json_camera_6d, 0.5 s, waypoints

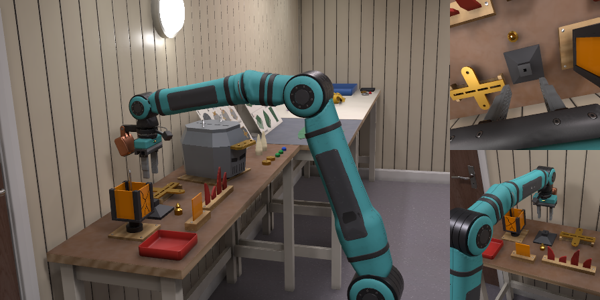R -248 74 1821, 4 97 24, -34 24 -91, 50. Camera 641, -4 -97 -24
{"arm": {"position": [-0.248, 0.074, 1.821], "rotation": [0.940, 0.043, -0.340, -0.340, 0.242, -0.909], "gripper": 0.050}}

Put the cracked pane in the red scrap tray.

{"arm": {"position": [-0.251, 0.008, 1.733], "rotation": [0.967, -0.098, 0.233, 0.250, 0.225, -0.942], "gripper": 0.018}}
